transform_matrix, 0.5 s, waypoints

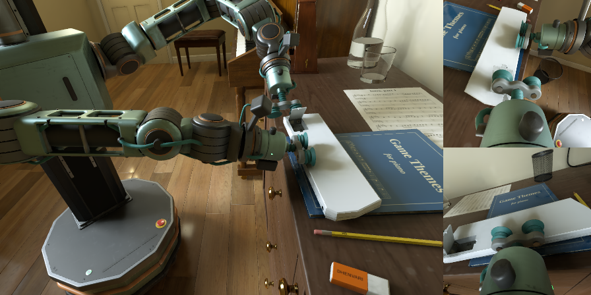R 722 311 505, 63 74 -24, 76 -65 0, 40. L 615 369 519, 65 -48 -59, -63 -77 -6, 0. Camera 894 -29 782, -64 49 -59, 65 75 -8
right matrix: 0.156 0.760 0.631 0.722 0.178 -0.650 0.739 0.311 0.972 -0.002 -0.237 0.505; gripper: 0.040
left matrix: 0.428 -0.630 0.648 0.615 -0.409 -0.775 -0.482 0.369 0.806 -0.059 -0.589 0.519; gripper: 0.000

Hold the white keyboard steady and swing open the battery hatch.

right matrix: 0.166 0.762 0.626 0.724 0.187 -0.648 0.738 0.312 0.968 -0.005 -0.249 0.483
left matrix: 0.382 -0.639 0.668 0.613 -0.363 -0.768 -0.527 0.371 0.850 -0.041 -0.526 0.517; gripper: 0.040
